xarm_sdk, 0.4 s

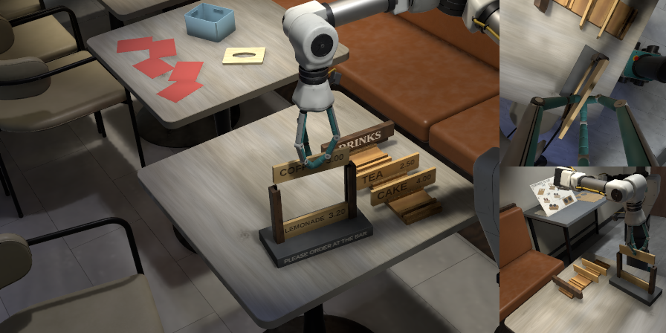R 500 108 971, 0 8 -100, -94 33 3, 1, tips 0 -11 198, 4 4 199, -3 4 199. Camera -511 1035 2005, 64 -48 -60, -65 -75 -9
arm.set_servo_cartesian([500.4, 107.8, 970.6, 178.2, 4.3, -109.5])
arm.set_gripper_position(7)
arm.move_thumb(0.0, -10.9, 198.3)
arm.move_index(3.7, 3.8, 198.8)
arm.move_middle(-3.3, 3.9, 199.1)

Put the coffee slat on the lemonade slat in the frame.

arm.set_servo_cartesian([500.3, 105.9, 960.4, 178.1, 4.5, -109.5])
arm.set_gripper_position(198)
arm.move_thumb(0.0, 15.1, 187.1)
arm.move_index(-27.4, -15.4, 179.5)
arm.move_middle(28.6, -17.4, 179.6)
